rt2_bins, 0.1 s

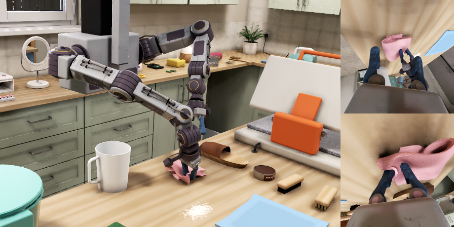R 470 -19 24, -13 31 -94, -98 12 17, 15. L 399 115 125, 29 -37 -89, 90 -21 38, 72. Base. Camera 1154 -1129 671, -55 78 -31, 80 59 6

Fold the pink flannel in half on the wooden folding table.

0 127 128 128 128 128 128 225 128 128 128 128 128 128 1 128 128 128
